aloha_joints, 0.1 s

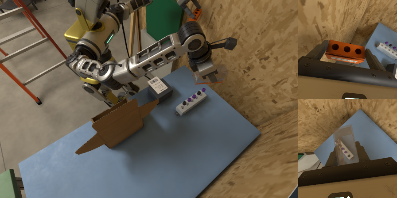R joints 114 23 -76 45 -91 86 1, 647 -190 1233, 53 23 -82, 40 -92 0, 44. L joints 75 71 -40 107 -106 74 22, 528 344 1165, 80 -15 -58, -18 -98 0, 101. Torso joints 380. Base. Camera 533 -597 1656, -16 48 -86, 95 30 -1
[1.306, 1.233, -0.706, 1.875, -1.843, 1.298, 0.379, 0.92, 1.987, 0.402, -1.331, 0.780, -1.580, 1.509, 0.018, 0.40, 0.380, 0.000, 0.000, 0.000]

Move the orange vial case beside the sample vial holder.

[1.254, 1.219, -0.703, 1.867, -1.756, 1.221, 0.252, 0.83, 1.987, 0.401, -1.331, 0.780, -1.580, 1.508, 0.018, 0.31, 0.380, 0.000, 0.000, 0.000]
